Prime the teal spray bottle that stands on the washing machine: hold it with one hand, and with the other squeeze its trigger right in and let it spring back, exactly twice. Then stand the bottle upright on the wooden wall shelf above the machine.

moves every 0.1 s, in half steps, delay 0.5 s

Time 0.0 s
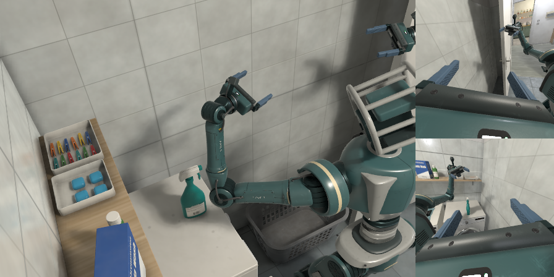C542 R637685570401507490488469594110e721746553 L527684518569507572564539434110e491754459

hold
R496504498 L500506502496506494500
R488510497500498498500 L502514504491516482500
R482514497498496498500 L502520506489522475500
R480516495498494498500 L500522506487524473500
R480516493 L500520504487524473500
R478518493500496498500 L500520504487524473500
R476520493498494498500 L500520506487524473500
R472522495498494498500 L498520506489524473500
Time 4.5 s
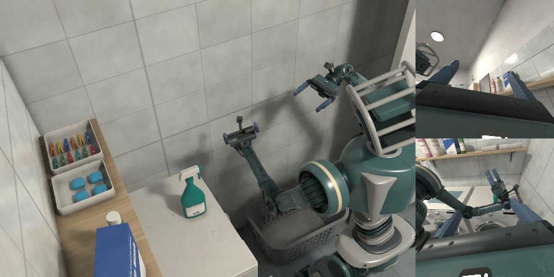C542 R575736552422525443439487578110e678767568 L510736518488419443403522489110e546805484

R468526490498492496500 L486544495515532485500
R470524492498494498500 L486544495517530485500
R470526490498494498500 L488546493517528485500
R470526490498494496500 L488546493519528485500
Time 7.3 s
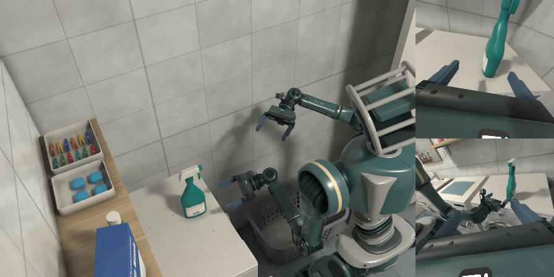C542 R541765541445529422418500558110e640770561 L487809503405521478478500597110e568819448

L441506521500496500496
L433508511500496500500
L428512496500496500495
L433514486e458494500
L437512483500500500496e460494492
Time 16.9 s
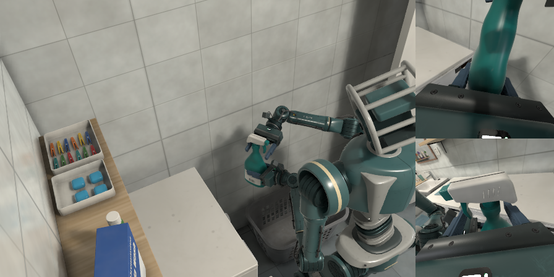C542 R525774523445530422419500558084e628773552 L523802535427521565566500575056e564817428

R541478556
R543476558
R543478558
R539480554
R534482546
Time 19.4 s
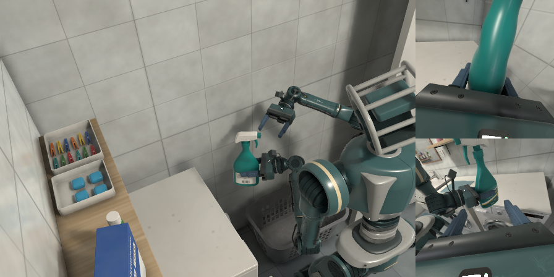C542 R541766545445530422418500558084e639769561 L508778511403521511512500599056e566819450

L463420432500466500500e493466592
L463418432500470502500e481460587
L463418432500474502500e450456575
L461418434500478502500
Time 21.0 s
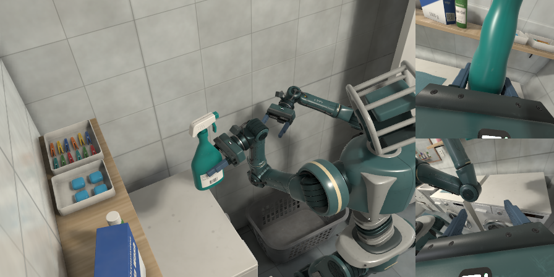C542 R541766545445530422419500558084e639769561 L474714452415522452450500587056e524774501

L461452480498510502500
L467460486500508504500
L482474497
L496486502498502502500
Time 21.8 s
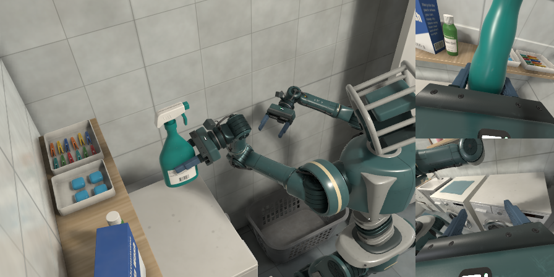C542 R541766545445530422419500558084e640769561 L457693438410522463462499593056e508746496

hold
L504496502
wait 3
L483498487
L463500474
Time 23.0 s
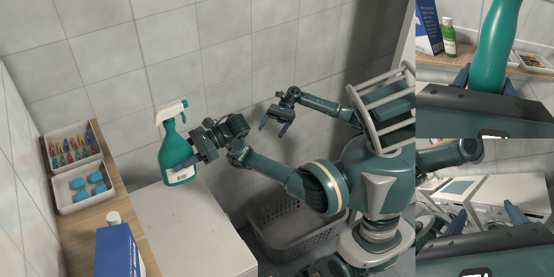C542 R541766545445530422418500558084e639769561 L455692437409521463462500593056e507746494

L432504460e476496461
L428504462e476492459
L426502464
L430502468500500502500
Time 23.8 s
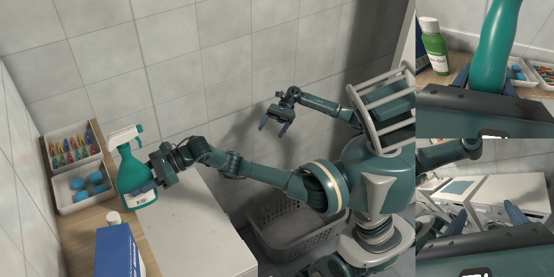C542 R541766545445530422419500558084e639769561 L424696419410521463462500593056e497743479

L469510486
L482514491
L492516496
L500514500
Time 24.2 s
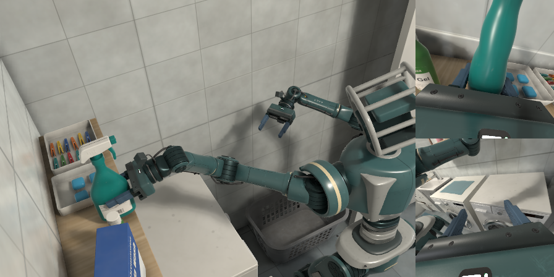C542 R541766545445530422419500558084e639769561 L409697413409521463462500593056e493740471

L504512500
L500514500
L498514500
hold
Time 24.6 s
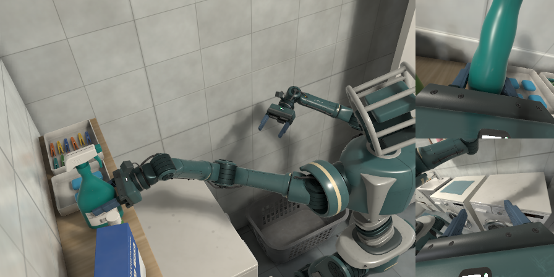C542 R541766545445530422419500558084e639769561 L402701410409521463462500593056e493741468

hold
L496508500500500496524
L496502500
L498496500
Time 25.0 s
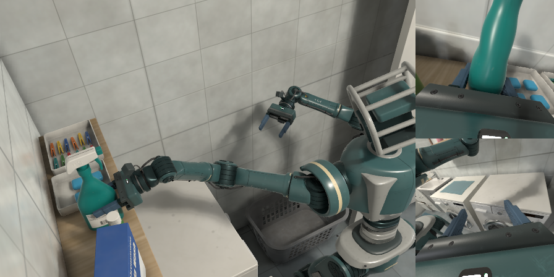C542 R541766545445530422418500558084e639769561 L403701410409519463462500593056e493741469

L504496502
L520500509
L535502516
L553500523
L567498528e516526537
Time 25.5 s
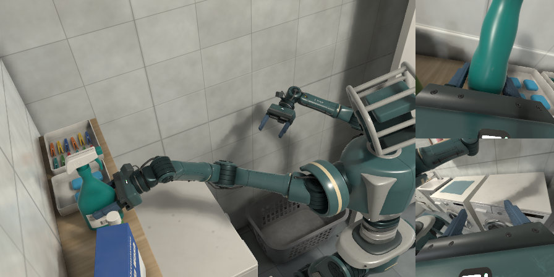C542 R541766545445530422419500558084e639769561 L402702410409521463462500593074e493741468

L578498532
L584500534
L582502532
L577500530
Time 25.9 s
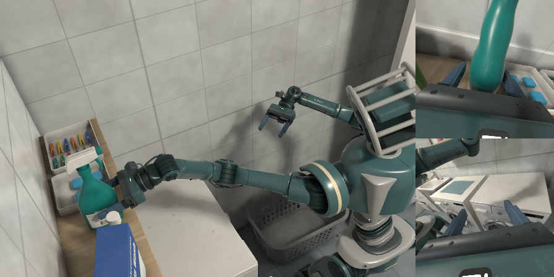C542 R541766545445530422418500558084e639769561 L408701412409521463462500593080e494743474

L567498528
L555498523
L529500512
hold
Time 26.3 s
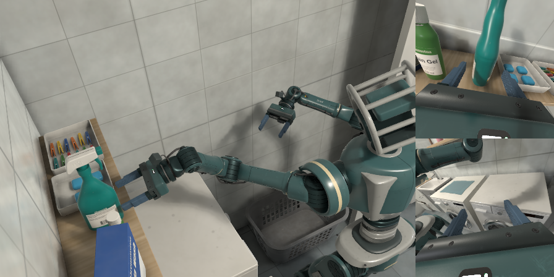C542 R541766545445530422418500558084e639769561 L425701419409520463462500593080e499748483

L500500500
hold
hold
hold
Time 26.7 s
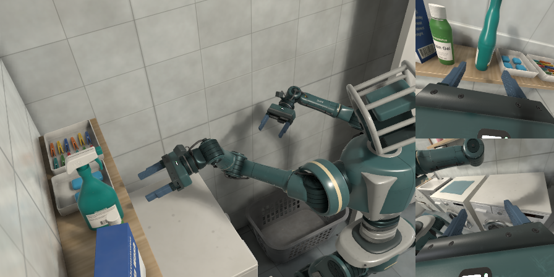C542 R541766545445530422418500558084e639768561 L439701425409521463462500593080e503750488

hold
hold
hold
hold
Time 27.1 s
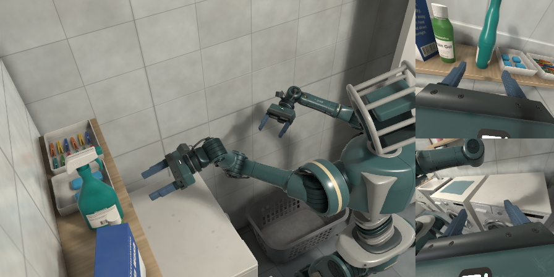C542 R541766545445530422418500558084e640768561 L439701425409521463462500593080e503750488

hold
hold
hold
hold
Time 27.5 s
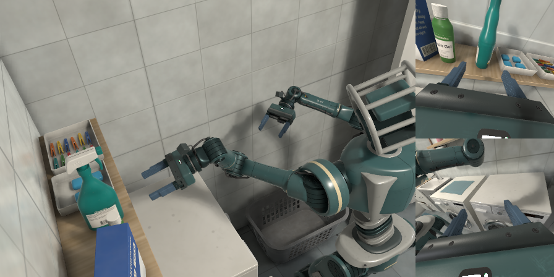C542 R541766545445530422418500558084e640768561 L439701425409521463462500593080e503750488

hold
hold
hold
hold
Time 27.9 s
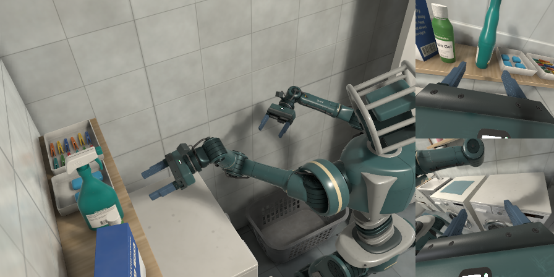C542 R541766545445530422419500558084e640768561 L439701425409521463462500593080e503750488

done
